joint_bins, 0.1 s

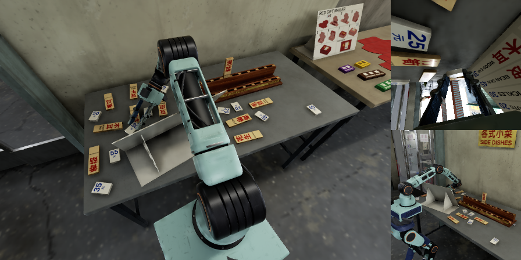R joints 9 64 1 67 42 85 37, 557 106 856, -32 73 -60, -90 -42 -4, 40. Torso joints 331. Base. Camera -14 100 1459, 53 -29 -80, -48 -88 0

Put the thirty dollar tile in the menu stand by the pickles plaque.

129 121 123 129 116 125 117 55 128 128 128 128
